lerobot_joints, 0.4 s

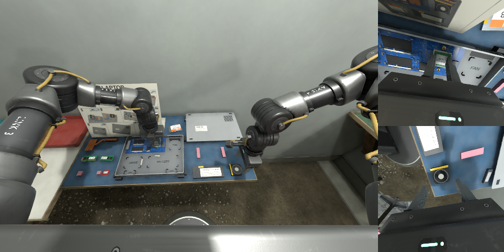R joints 103 31 -126 134 -60 -12 -86, 374 -232 88, 1 0 -100, 100 5 1, 68. L joints 91 21 -118 95 -62 -2 -14, 518 180 31, 1 0 -100, 4 -100 0, 25. Torso joints 771. Base. Head 0 50. Camera 126 -1 641, 64 0 -77, 0 -100 0
{"right_j1.pos": 102.7, "right_j2.pos": 30.6, "right_j3.pos": -126.4, "right_j4.pos": 133.7, "right_j5.pos": -60.4, "right_j6.pos": -11.9, "right_j7.pos": -86.2, "right_grip.pos": 62, "left_j1.pos": 90.9, "left_j2.pos": 20.9, "left_j3.pos": -118.3, "left_j4.pos": 94.8, "left_j5.pos": -62.0, "left_j6.pos": -1.7, "left_j7.pos": -14.2, "left_grip.pos": 23, "t1.pos": 771.3, "forward.pos": 0.0, "left.pos": 0.0, "turn_left.pos": 0.0, "pan.pos": 0.1, "tilt.pos": 50.3}

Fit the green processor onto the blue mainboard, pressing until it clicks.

{"right_j1.pos": 102.7, "right_j2.pos": 30.6, "right_j3.pos": -126.3, "right_j4.pos": 133.7, "right_j5.pos": -60.5, "right_j6.pos": -11.8, "right_j7.pos": -86.2, "right_grip.pos": 62, "left_j1.pos": 90.9, "left_j2.pos": 20.9, "left_j3.pos": -118.2, "left_j4.pos": 94.7, "left_j5.pos": -62.2, "left_j6.pos": -1.3, "left_j7.pos": -14.3, "left_grip.pos": 36, "t1.pos": 771.4, "forward.pos": 0.0, "left.pos": 0.0, "turn_left.pos": 0.0, "pan.pos": 0.1, "tilt.pos": 50.2}
